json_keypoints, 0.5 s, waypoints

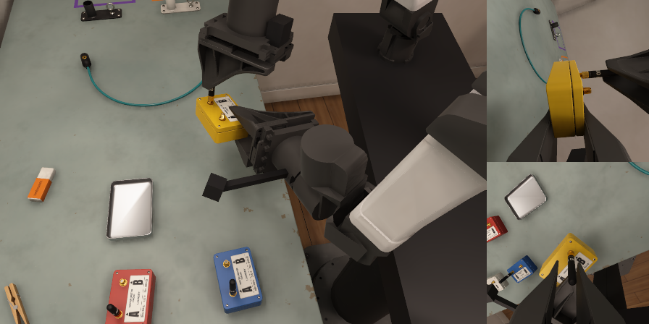R 414 -98 185, 15 23 -96, -51 -82 -27, 22. L 383 -72 126, 42 -90 -15, -13 -22 97, 27. Camera 381 296 559, -2 -56 -83, -100 2 1
{"right": {"points": [396.1, -125.6, 300.3, 424.4, -80.8, 190.6, 403.0, -115.4, 179.1]}, "left": {"points": [332.8, 35.5, 143.1, 379.8, -77.3, 148.6, 385.9, -67.0, 102.7]}}

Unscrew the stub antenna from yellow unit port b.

{"right": {"points": [404.1, -125.5, 299.5, 440.0, -91.7, 188.1, 401.6, -105.5, 179.4]}, "left": {"points": [333.3, 36.3, 143.0, 381.9, -75.1, 143.6, 386.6, -66.9, 107.3]}}
